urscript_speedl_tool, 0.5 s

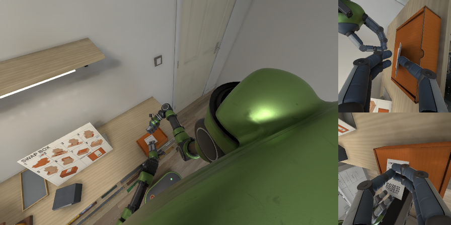R -152 838 388, -41 85 -33, 66 53 53, 0, tips 0 -6 144, 12 3 146, -12 3 146. L -121 846 291, -16 35 92, 28 91 -29, 13, tips 0 16 146, 12 -14 146, -12 -14 146. Base. Camera 1778, 0 82 57, 100 0 0

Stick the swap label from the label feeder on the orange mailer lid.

speedl(in_tool([0.000, 0.021, 0.029, 0.00, 0.00, 0.00]), a=5) # right
rq_move(255) # right
set_thumb([0.000, 0.000, 0.000]) # right
set_index([0.000, 0.000, 0.000]) # right
set_middle([0.000, 0.000, 0.000]) # right
speedl(in_tool([0.041, 0.008, 0.066, 0.03, -0.11, -0.04]), a=5) # left
rq_move(230) # left
set_thumb([0.000, -0.002, 0.000]) # left
set_index([0.000, 0.000, 0.000]) # left
set_middle([0.000, 0.000, 0.000]) # left
set_base([0.000, 0.000, 0.000])
